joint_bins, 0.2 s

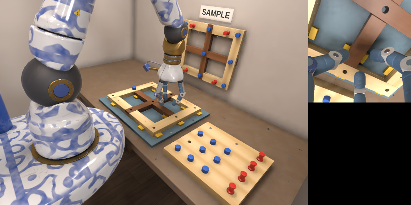R joints 1 18 3 123 -1 39 2, 429 7 924, -1 0 -100, 100 -1 -1, 35, tips 0 -25 147, 22 13 146, -22 13 146. Torso joints 538. Base. Camera -27 -411 1276, 59 63 -51, 75 -65 6

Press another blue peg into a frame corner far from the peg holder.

151 129 124 126 132 129 97 64 128 128 128 128 128 128 128 128 128 128 128 128 128
